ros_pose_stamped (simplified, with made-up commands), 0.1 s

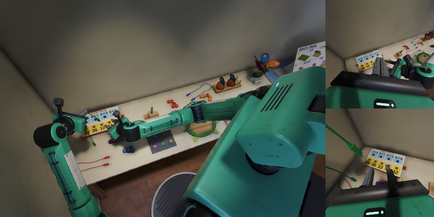R 638 23 187, 81 -3 -58, -4 -100 0, 35. L 658 111 393, 34 -71 -62, -90 -43 -1, 1. Base. Camera 181 268 1108, 27 -46 -85, -80 -60 6
right_pose: {position: {x: 0.6385, y: 0.0229, z: 0.1870}, orientation: {x: 0.890, y: -0.017, z: 0.456, w: 0.007}}
right_gripper: {position: 0.0348}
left_pose: {position: {x: 0.6583, y: 0.1106, z: 0.3934}, orientation: {x: 0.760, y: -0.484, z: 0.368, w: 0.230}}
left_gripper: {position: 0.0010}
base: {forward: 0.0000, left: 0.0000, turn_left: 0.000}

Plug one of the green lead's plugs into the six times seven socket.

right_pose: {position: {x: 0.6385, y: 0.0226, z: 0.1859}, orientation: {x: 0.890, y: -0.017, z: 0.456, w: 0.007}}
left_pose: {position: {x: 0.6767, y: 0.0659, z: 0.3894}, orientation: {x: 0.732, y: -0.532, z: 0.346, w: 0.247}}
left_gripper: {position: 0.0003}
